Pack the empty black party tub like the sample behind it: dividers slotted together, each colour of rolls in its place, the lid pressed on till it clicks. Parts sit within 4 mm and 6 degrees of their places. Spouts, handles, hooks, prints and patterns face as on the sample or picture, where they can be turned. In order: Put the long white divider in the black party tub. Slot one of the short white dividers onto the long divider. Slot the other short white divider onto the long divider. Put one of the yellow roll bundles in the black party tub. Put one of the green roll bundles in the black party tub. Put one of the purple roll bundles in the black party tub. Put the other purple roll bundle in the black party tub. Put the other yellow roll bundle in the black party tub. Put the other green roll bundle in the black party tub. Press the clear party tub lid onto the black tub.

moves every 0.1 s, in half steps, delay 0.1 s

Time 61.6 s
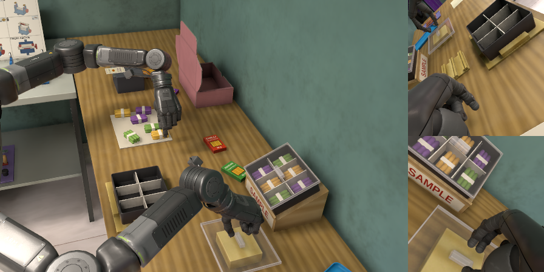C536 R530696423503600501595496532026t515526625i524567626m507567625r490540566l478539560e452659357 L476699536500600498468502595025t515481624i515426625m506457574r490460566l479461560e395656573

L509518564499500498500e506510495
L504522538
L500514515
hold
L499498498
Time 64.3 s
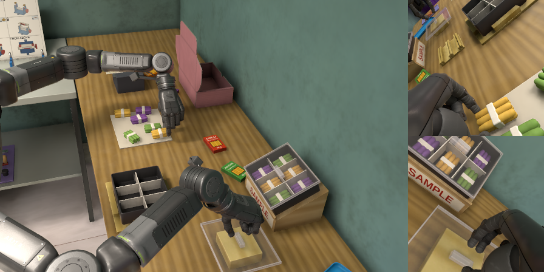C536 R530696423503600501595496532026t515526625i524567626m507567625r490540566l478539560e452659357 L477705545501600497469503595015t515475624i515433626m506457571r490460563l479461557e396660572

L497422464502500495500r500499498e495464502
L497442434504498489500e492470506
L495468406506498484500e490484507
L495486395507500482500e495494502
L495486391506500480500e503492497
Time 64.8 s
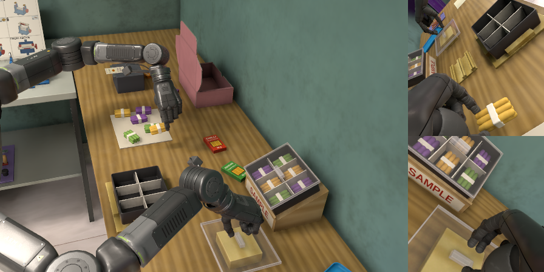C536 R530696423503600501595496532026t515526625i524567626m507567625r490540566l478539560e452659357 L477693527512599502469502595014t515475624i515434626m506457569r490459561l479460556e394654573

L494488389506500480500e510488493
L493490391506500480500e518486487
L495490391504500481500e528482479
L495486391504500481500
L493488391506500480500
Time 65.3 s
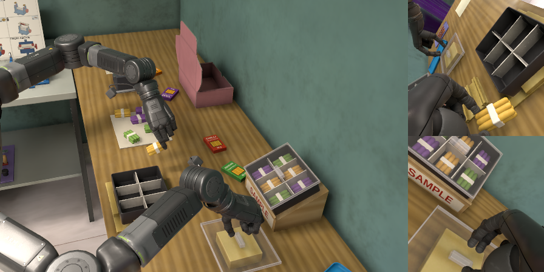C536 R530696423503600501595496532026t515526625i524567626m507567625r490540566l478539560e452659357 L477690498530595508469502595014t515474624i515434626m506457569r490459561l479460556e400649569

L494488393506500480500
L495488395504500481500
L496494403505498482500e544476452
L496504427503498488500
L497514458501500493500
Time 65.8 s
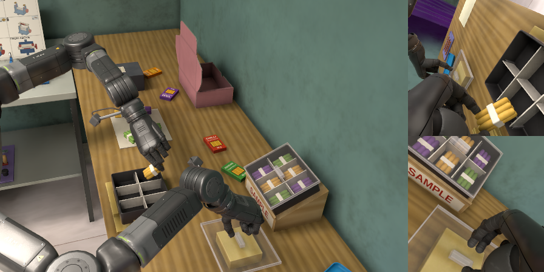C536 R530696423503600501595496532026t515526625i524567626m507567625r490540566l478539560e452659357 L477689472544589513469502595014t515474624i515434626m506457569r490459561l479460556e411643557

L497512484
L497504497499500498500
hold
hold
hold
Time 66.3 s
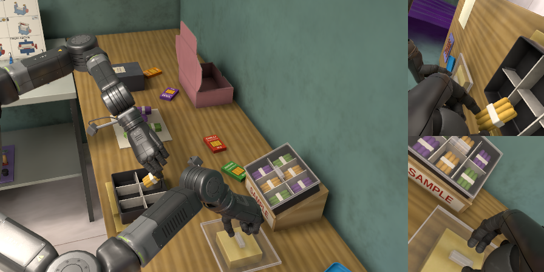C536 R530696423503600501595496532026t515526625i524567626m507567625r490540566l478539560e452659357 L476690470545588513469502595014t515474624i515434626m506457569r490459561l479460556e412644556

hold
L497498503
L498498505
hold
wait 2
L498512501498500505500
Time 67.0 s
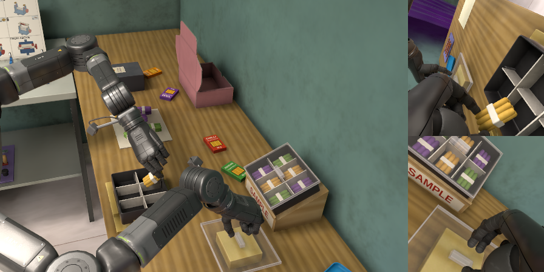C536 R530696423503600501595496532026t515526625i524567626m507567625r490540566l478539560e452659357 L477690470545588513469503595014t515474624i515434626m506457569r490459561l479460556e412644556

L498528501497498508500
L498536501497498508500
L496534500496500506500
L494528501
L492522501t500497499i501503499l500500499
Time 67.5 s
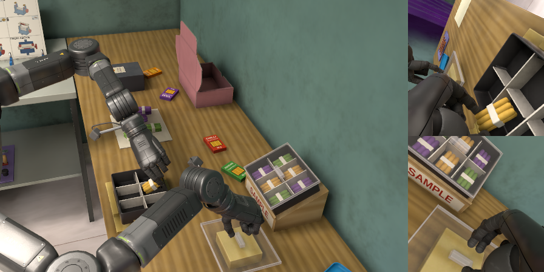C536 R530696423503600501595496532026t515526625i524567626m507567625r490540566l478539560e452659357 L476698470540591510468503595014t515474624i515434626m506457569r490459561l479460556e413650556

L494512501500500500500t500499500i500501500l500500499
L497504499t500501500i500499500l500500501
Lt500501500i500499500l500500501
L498496501t500502500i500498500
Lt500503500i500497500
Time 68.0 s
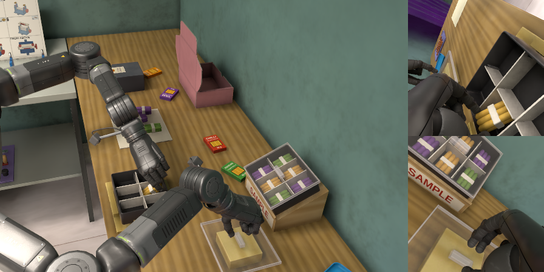C536 R530696423503600501595496532026t515526625i524567626m507567625r490540566l478539560e452659357 L476701470540591511468503595016t515476624i515433626m506457569r490459561l478460556e413651556

L496494502t500505500i500494500m500500501r500500501
L496494502t500503500m500500502r500500502l500500502
Lm500500502
Lm500500504r500500502
Lr500500502l500500501
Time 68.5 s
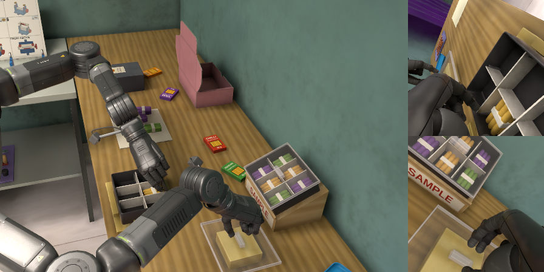C536 R530696423503600501595496532026t515526625i524567626m507567625r490540566l478539560e452659357 L476700470540591511468503595023t515480624i515427626m506457571r490459563l478460558e413650556

L498494501i500501500
L497476503r500500502l501500501
L498456510501500502500t501501500i500499500m500500501r500501501e495470502
L495460544499500507500
L493476582496500511500t500501500l500501501
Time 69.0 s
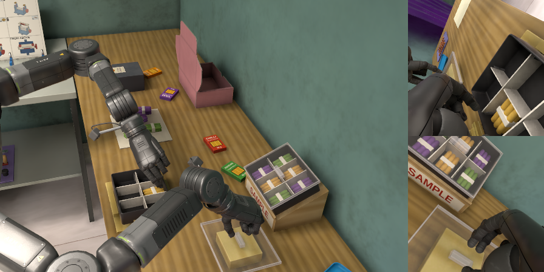C536 R530696423503600501595496532026t515526625i524567626m507567625r490540566l478539560e452659357 L476695472539592511468502595024t515480624i515426626m506457574r490460566l479460559e410646558

L492494606495502513500
L493502613494504516500
L491506613495502518500
L492508611496502515500e455518536
L493508613496502515500e458514529
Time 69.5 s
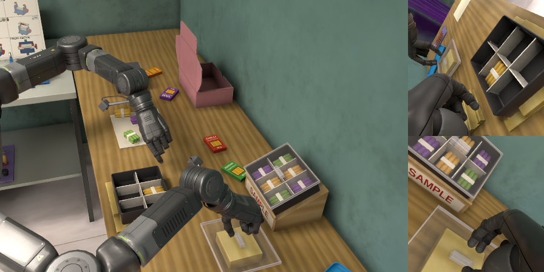C536 R530696423503600501595496532026t515526625i524567626m507567625r490540566l478539560e452659357 L474694499526596506469503595025t515481624i515426626m506457574r490460566l479461560e396652572

L491508613496502515500e465516524
L491508613497502517500e472516517
L493508613497504517500e481512511
L493506613496504515500e490508507
L492510611496502515500e497510503
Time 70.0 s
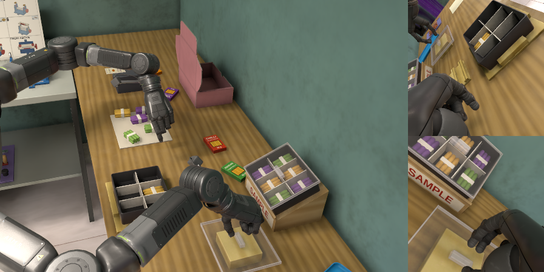C536 R530696423504600501595496532026t515526625i524567626m507567625r490540566l478539560e452659357 L472697529512599501472503596025t515481624i515426626m506457574r490460566l479461560e389655577

L494508605496502515500e503506497
L494510599498502514500
L494516570498502510500
L495524544
L497516519501500502500
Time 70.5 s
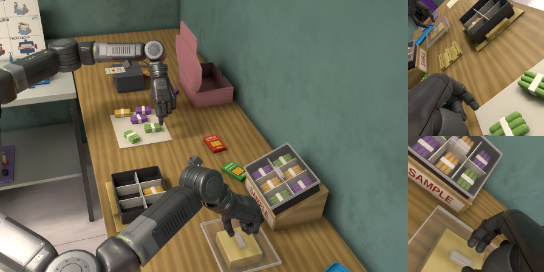C536 R529696423503600501595496532026t515526625i524567626m507567625r490540566l478539560e452659357 L470701553501600497473503596025t515481624i515426626m506457574r490460566l479461560e390658576

hold
hold
hold
hold
L499498498
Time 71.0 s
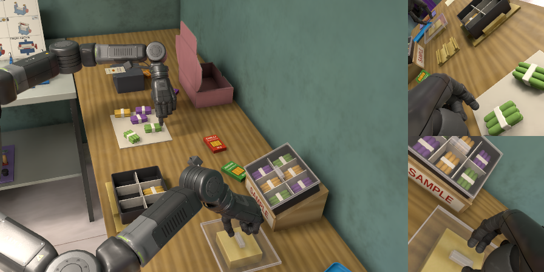C536 R530696423503600501595496532026t515526625i524567626m507567625r490540566l478539560e452659357 L470703555501600497473503596025t515481624i515426626m506457574r490460566l479461560e391658576

L498498496
hold
hold
hold
L498510501
L498522501
